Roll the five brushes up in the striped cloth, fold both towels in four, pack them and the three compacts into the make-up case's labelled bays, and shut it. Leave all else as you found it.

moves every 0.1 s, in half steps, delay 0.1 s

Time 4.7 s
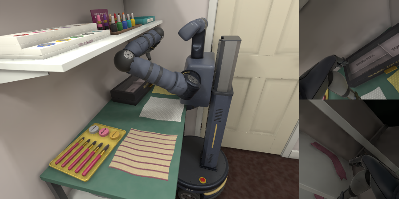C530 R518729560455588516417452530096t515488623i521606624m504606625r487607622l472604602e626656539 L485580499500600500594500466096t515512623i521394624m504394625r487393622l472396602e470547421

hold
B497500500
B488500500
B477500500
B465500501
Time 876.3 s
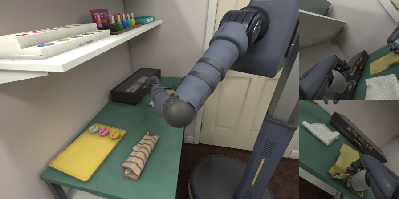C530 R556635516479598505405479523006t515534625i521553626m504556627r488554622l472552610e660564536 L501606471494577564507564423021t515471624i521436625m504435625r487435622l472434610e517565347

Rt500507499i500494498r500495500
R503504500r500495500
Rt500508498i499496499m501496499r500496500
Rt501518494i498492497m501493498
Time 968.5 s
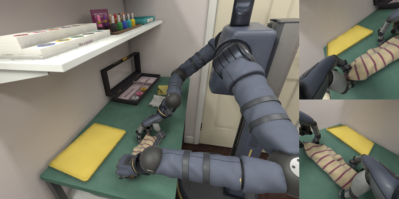C530 R491635391493596473401497512074t515502624i524591626m506591625r490540566l478539560e539592480 L476635349502598518589506456015t515469624i523439625m506440625r490459564l479460558e571578305

Lt500497500i500502500m500501500
Lt501491498i500504499m500504498r500500499l500500499
Lt501485495i499507498m499507497r500500497l500500498
Lt501486495i499507498m499507497
Lr500500497l501499498
Lt501494498r500500497l501499498
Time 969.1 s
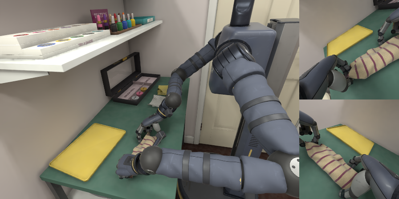C530 R491635391493596473401497512074t515502624i524591626m506591625r490540566l478539560e539592480 L476635349502598518589506456000t516458621i523444624m506445623r490459562l478460556e571578305

Li500504499l501499498
Lt501493498m500503499r500500497l500500498
Li499505499m500504499l500500498
Lr500499497l500500498
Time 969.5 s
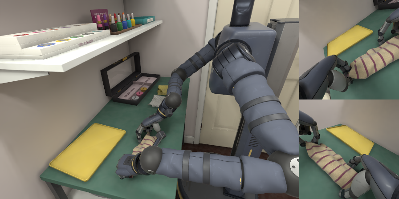C530 R491635391493596473401497512074t515502624i524591626m506591625r490540566l478539560e539592480 L476635349502598518589506456000t516458621i523444624m506445623r490459559l479460554e571578305

Lt501492498m500504499l500499498
Lt501491497i499506498m500505499
Lr499499499l500499499
Lt501491497
Lt501490497i499507498m500505498r499499499
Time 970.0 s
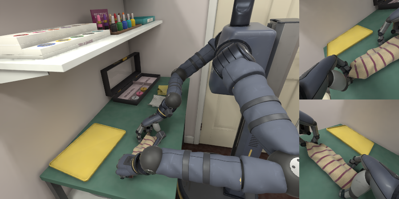C530 R491635391493596473401497512074t515502624i524591626m506591625r490540566l478539560e539592480 L476635349502598518589506456000t516458622i523445624m506446624r490458556l478458551e571578305

hold
Lt501490496m500506497
Rt500506500i500495500m500493500 Lt501489496i499507498r500499500
Rt500512500i500489500m500488500
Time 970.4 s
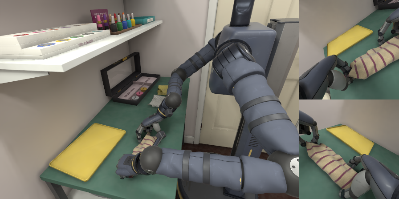C530 R491635391493596473401497512074t515502624i524591626m506591625r490540566l478539560e539592480 L476635349502598518589506456000t516458623i523445625m506447624r490457556l478458551e571578305

R503500500m500488500 Li499508497
Rt500511500i500489500m500488500 Lm499507497
R500500500t500510500i500490500m500495500
Ri500495500m500495500
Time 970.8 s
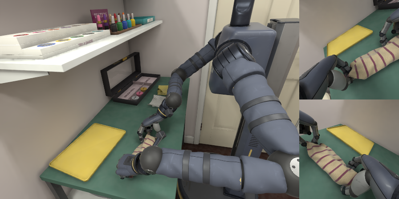C530 R492635391493596473401497512049t515514625i524579626m506576626r490540566l478539560e539592480 L476635349502598518589506456000t516458623i524446625m506447624r490457556l478458551e571578305

Rt500503500i500494500 Lt501488495
Ri499496499m500496499l500500499
Rt500504499i499495499m500495499r500501498l501500498
R503502500r500500497l501500497
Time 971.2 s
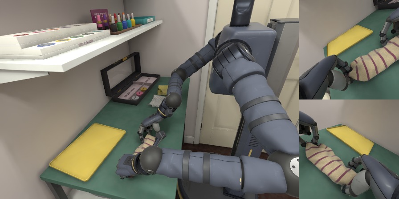C530 R491635391493596473401497513045t515515625i524576626m506574625r490540566l478539559e539592480 L476635349502598518589506456000t515458623i524446625m506447624r490457556l478458551e571578305

hold
R503500500r500500497l500500498
Rt500503500i500497500m500498500l500501498
hold
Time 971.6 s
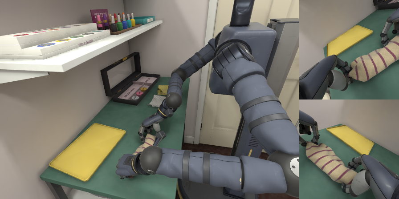C530 R492635391493596473401497513038t515519624i523573625m506570625r490540562l479540556e539592480 L476635349502598518589506456000t515458623i524446625m506447624r490457556l478458551e571578305

R501500499t500503500i500497500r500501499
Rt500503500i500496500m500498500
R503500500
hold
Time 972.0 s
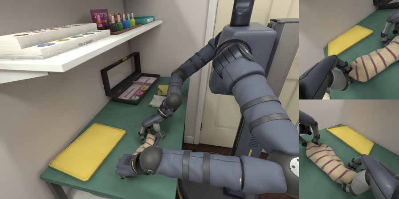C530 R492635391493596473401497513034t515520624i523571626m506568625r490541561l479540555e539592480 L476635349502598518589506456000t515458623i524446625m506447624r490457556l478458551e571578305

Rm500499500l500500501
Rm500499500r499500501
Ri500498500r499500502l500499502
hold
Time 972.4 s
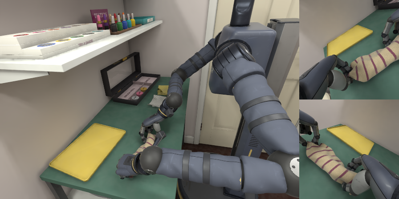C530 R492635391493596473401497513032t515522624i523570626m506567625r490541561l479540556e539592480 L476635349502598518589506456000t515458623i524446625m506447624r490457556l478458551e571578305

Rr500500502
Rl501500501
hold
Rr500500501
Rl500500501
hold
hold
hold
Rr500500501
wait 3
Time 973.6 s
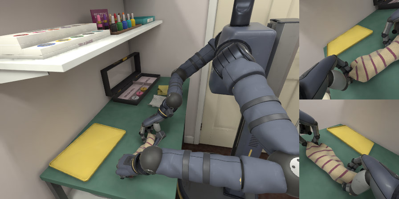C530 R492635391493596473401497513032t515522624i524570626m506567625r490541565l479540559e539592480 L476635349502598518589506456000t515458623i524446625m506447624r490457556l478458551e571578305

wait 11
Ri500497499m500499500
Rt500504500m500498500r500500499l500500499
Ri500496499r500500497l500500498
Rm500498500
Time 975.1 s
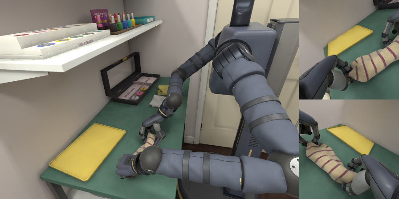C530 R492635391493596473401497513030t515522624i524569625m506566625r490541565l478540558e539592480 L476635349502598518589506456000t515458623i524446625m506447624r490457556l478458551e571578305

Rt500504499i500496500r500500497l501500498
Rm500498500
Rt500505499
Ri499496499r500501499l500501499
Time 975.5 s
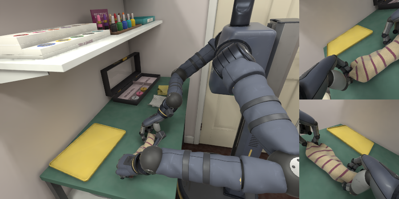C530 R492635391493596473401497513029t515523624i524568626m506565625r490541562l479540556e539592480 L476635349502598518589506456000t515458623i524446625m506447624r490457556l478458551e571578305

Rt500504499
hold
Rt500503500r500500501l500500501
Rt500504500
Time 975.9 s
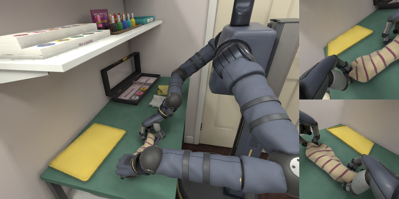C530 R492635391493596473401497513028t515523624i523568625m506565625r490541561l479541555e539592480 L476635349502598518589506456000t515458623i524446625m506447624r490457556l478458551e571578305

Rm500498499
hold
R500500500i500497500
Rt500503499m500499500
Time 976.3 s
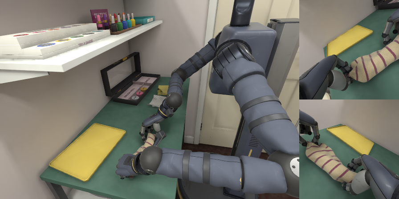C530 R492635391493596473401497513028t515523625i523567625m506564625r490541562l478540556e539592480 L476635349502598518589506456000t515458623i524446625m506447624r490457556l478458551e571578305

Rr500500501l501499501
hold
hold
Rt500502500r500499501l500500501
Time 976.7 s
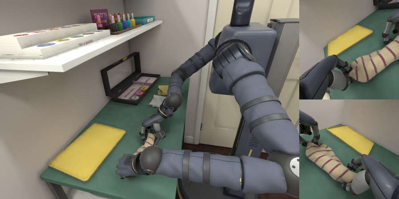C530 R492635391493596473401497513028t516523624i524567626m506564625r490541563l479540557e539592480 L476635349502598518589506456000t515458623i524446625m506447624r490457556l478458551e571578305

hold
Rr500500501
hold
Rr500500501
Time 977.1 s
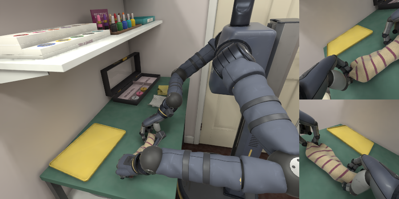C530 R492635391493596473401497513028t515522624i524567626m506564625r490540564l479540558e539592480 L476635349502598518589506456000t515458623i524446625m506447624r490457556l478458551e571578305

Rt500504499
Rt500505499i500497499m500499499r500500499
Rl500500499
Rr500501498
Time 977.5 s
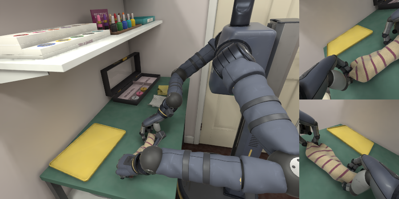C530 R492635391493596473401497513028t516523624i524567626m506564625r490540564l479540558e539592480 L476635349502598518589506456000t515458623i524446625m506447624r490457556l478458551e571578305

Rl500500498
hold
Rr500500499
hold
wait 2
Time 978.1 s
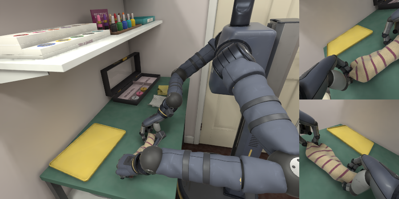C530 R492635391493596473401497513027t516523624i524567625m506564624r490541562l478540556e539592480 L476635349502598518589506456000t515458623i524446625m506447624r490457556l478458551e571578305

hold
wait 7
R500498500 L500498500
L500496500
R500494500 L500492500
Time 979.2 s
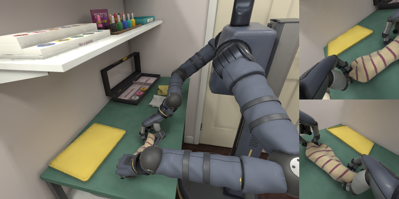C530 R492635391493596473401497513027t516523624i524567625m506564624r490541562l478540556e539592480 L476635349502598518589506456000t515458623i524446625m506447624r490457556l478458551e571578305

R500492500m500499500 L501490501
R500490500 L501488501
R500490500 L501488501
R500488500t500502500 L501486501
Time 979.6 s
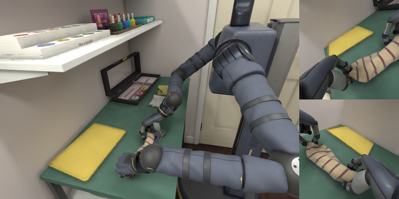C530 R492633391493596473401497513023t515525624i524565625m506563624r490541562l478540556e539592480 L476633349502598518590506456000t515458623i524446625m506447624r490457556l478458551e571578304

R500488500 L500486500
R500488500 L499486501
R500490500t500501500i500499500m500499500 L500486503
R500490500 L501486501
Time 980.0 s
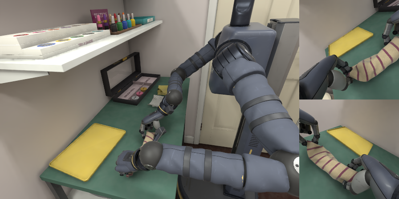C530 R492631391493596473401497513021t516527624i524564625m506563624r490541562l478540556e538591480 L476630349502598518589506456000t515458623i524446625m506447624r490457556l478458551e571577304

R501492501 L501490501
R501492501t500502500i500499500m500499500 L501492501
L500494500
R500498500i500498500 L500496500
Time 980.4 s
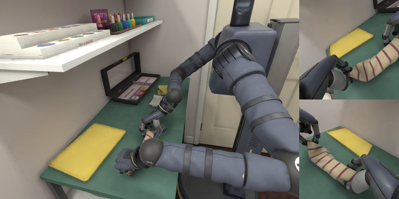C530 R492629391493596473401497513020t516527624i524564625m506562624r490541562l478540556e538590480 L476628349502598518590506456000t515458623i524446625m506447624r490457556l478458551e571577304

Rm500499500
Rt500502500i500498500
Ri500498500
Rm500499501
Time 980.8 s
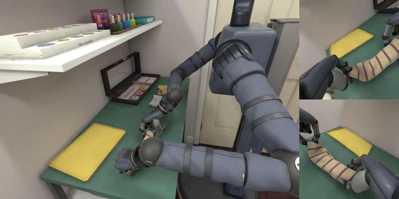C530 R492629391493596473401497513018t516529624i524563625m506561624r490541562l478540556e538590480 L476627349502598519589506456000t515458623i524446625m506447624r490457556l478458551e571577304

Ri500498500
Rm500498500
Ri500498500l501500501
Rr500500501
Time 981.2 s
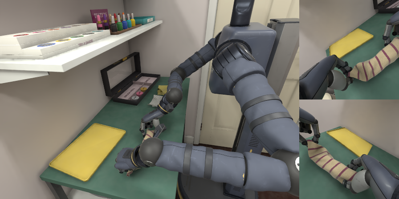C530 R492629391493596473401497513016t516529624i524562626m506559625r490541562l478540556e538590480 L476627349502598518589506456000t515458623i524446625m506447624r490457556l478458551e571577304

hold
Rr500499502l500500501
Rl500500501
hold
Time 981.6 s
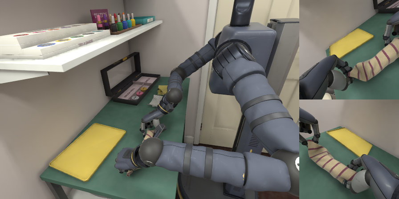C530 R492629391493596473401497513016t516529624i524561626m506559625r490541563l479539557e538590480 L476627349502598518589506456000t515458623i524446625m506447624r490457556l478458551e571577304

Rl500500501
Rr500500501
hold
hold
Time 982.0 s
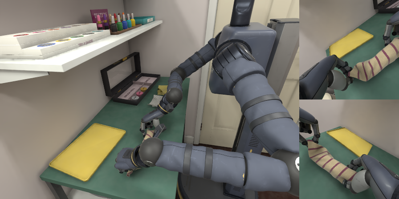C530 R492629391493596473401497513016t516529624i524561626m506559625r490540564l479539558e538590480 L476627349502598518589506456000t515458623i524446625m506447624r490457556l478458551e571577304

hold
hold
hold
Rl500500501
hold
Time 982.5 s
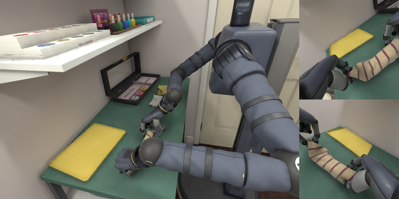C530 R492629391493596473401497513016t516529624i524561626m506559625r491540565l479539558e538590480 L476627349502598518589506456000t515458623i524446625m506447624r490457556l478458551e571577304

hold
hold
hold
hold
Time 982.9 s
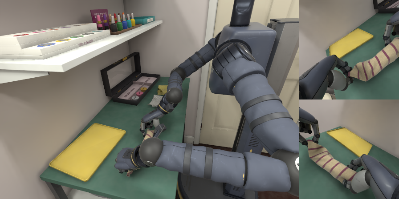C530 R492629391493596473401497513016t516529624i524561626m506559625r490540565l478539559e538590480 L476627349502598518589506456000t515458623i524446625m506447624r490457556l478458551e571577304

hold
hold
hold
hold
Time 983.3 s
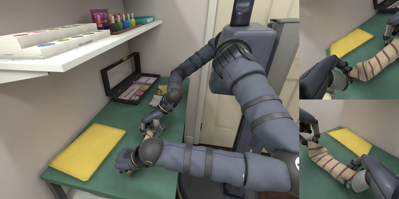C530 R492629391493596473401497513016t516529624i524561626m506559625r490540565l478539559e538590480 L476627349502598518589506456000t515458623i524446625m506447624r490457556l478458551e571577304

hold
hold
hold
hold
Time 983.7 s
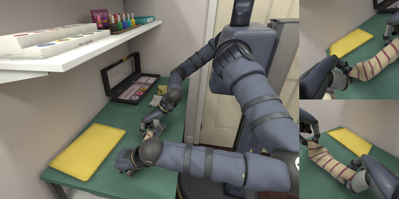C530 R492629391493596473401497513016t516529624i524561626m506559625r490540565l478539559e538590480 L476627349502598518589506456000t515458623i524446625m506447624r490457556l478458551e571577304

R500496500 L500496500
R500492500 L501492501
R501488501 L500488503
R500486503 L500486503
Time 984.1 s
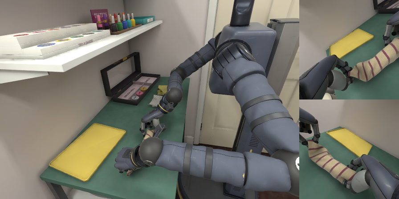C530 R492628391493596473401497512015t516529624i524561626m506559625r490540565l478539559e537590480 L476626349502598519589506456000t515458623i524446625m506447624r490457556l478458551e571576304

R499484504 L500482503
R499482504e492490503 L500480503
R500482503t499500500e490488504 L500478503
R500480503 L500478503
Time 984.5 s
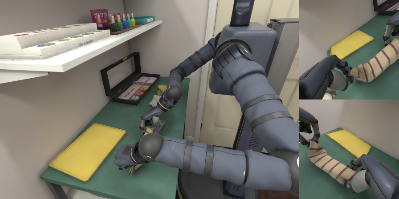C530 R492624391493596473401497513015t516529624i524561626m506559625r490540565l478539559e536588481 L476622350502598519590507456000t515458623i524446625m506447624r490457556l478458551e571576303

R500480503 L500478503
R500478503 L499476504
R500480503 L499478504
R500482503 L500480503
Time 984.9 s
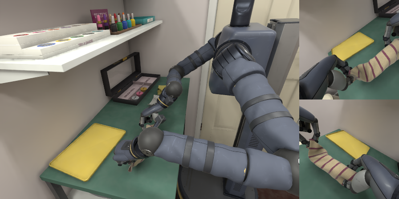C530 R492620392493596473401497513016t515529624i524561626m506559625r490540565l478539559e535587481 L476618350502598518590506456000t515458623i524446625m506447624r490457556l478458551e570575303

R500486503 L500484503e500512506
R500488503 L500486503e500520508
R500490503 L499488501
R499492501 L500492500
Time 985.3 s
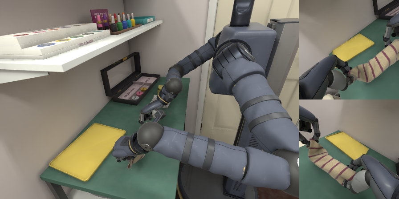C530 R492617392493596473401497513016t515529624i524561626m506559625r490540565l478539559e534586481 L476614351502598519589506456000t515458623i524446625m506447624r490457556l478458551e570578304

hold
hold
hold
Rt500502500
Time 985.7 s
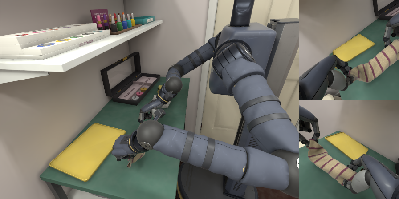C530 R492617392493596473401497513016t515529624i524561626m506559625r490540565l478539559e534586481 L476614351502598519589506456000t515458623i524446625m506447624r490457556l478458551e570577304

Ri500498499m500499500l500500499
Rr500500499
Rt500502499
Rm500499500l501500499
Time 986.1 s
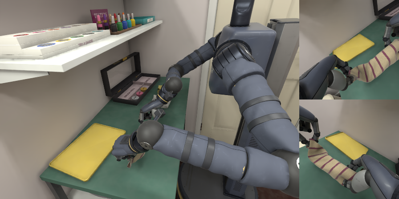C530 R492617392493596473401497513014t515530624i524560625m506558625r491540564l478539558e534586481 L476614351502598519589506456000t515458623i524446625m506447624r490457556l478458551e570577304

hold
hold
hold
Rr499501499
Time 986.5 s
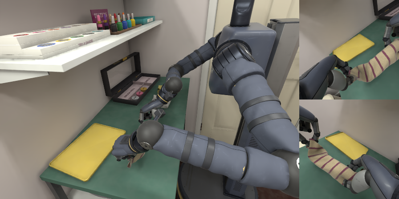C530 R492617392493596473401497513013t515531624i524560625m506557625r491540564l479539557e534586481 L476614351502598518589506456000t515458623i524446625m506447624r490457556l478458551e570577304

hold
Rt500501500
hold
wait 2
Le500512506
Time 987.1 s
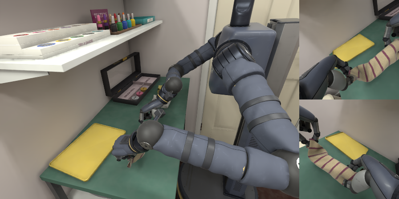C530 R492617392493596473401497513013t515531624i524560625m506557625r490541563l479540557e534586481 L476614351502598519589506456000t515458623i524446625m506447624r490457556l478458551e570577304

Le500528514
R501500501 Le502536518
Le500532517
R500500503 L500500503
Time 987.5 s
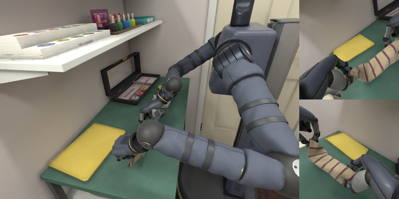C530 R492617392493596473401497513013t515531624i524560625m506557625r490541563l479540557e534586481 L476614351502598519590507456000t515458623i524446625m506447624r490457556l478458551e570584307

R499498504 L497498506
R497498508 L496498510
R494498514 L494498514
R490496521 L492496520
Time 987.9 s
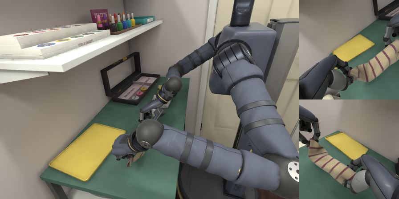C530 R491617393493596473401497513013t515531624i524560625m506557625r490541563l479540557e534586482 L475614352502598518589506456000t515458623i524446625m506447624r490457556l478458551e569584307

R487496527e494492525 L487496527
R486496531e487480533 L485496533
R483496537e486472540 L483494537
R480494543e492480542 L480494543
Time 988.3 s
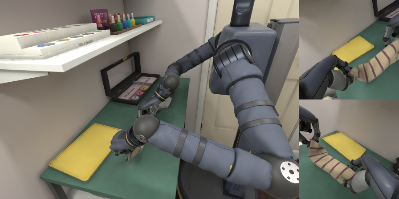C530 R489616398493596473401497513013t515531624i524560625m506557625r490541563l479540557e533584487 L473613357502598518589506456000t515458623i524446625m506447624r490457556l478458551e565583307

R478494548e499490544 L479494550
R478494554 L478494554
R478494557e512506545 L475494557
R476494561 L476494561
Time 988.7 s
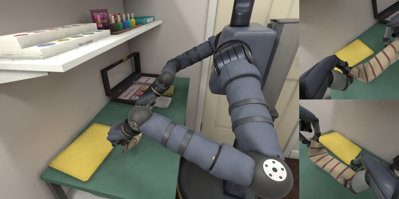C530 R484615408493596473401497513013t515531624i524560625m506557625r490541563l479540557e532581496 L468612367502598518589506456000t515458623i524446625m506447624r490457556l478458551e555580306

R476496561 L476494564
R476496564 L476496564
R476498564 L476496564e442500519
R478498565 L476498564e446524531
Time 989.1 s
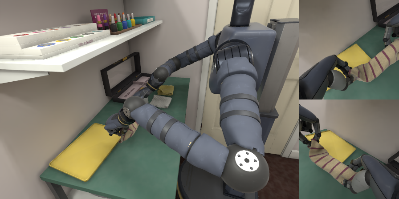C530 R479614421493596473401497513013t515531624i524560625m506557625r490541563l479540557e535581507 L463611380502598518589506456000t515458623i524446625m506447624r490457556l478458551e542574306

R478498565 L478498565
R479498567 L479498567501500501500
R478498568 L479498567
R478498568e517486548 L479498567
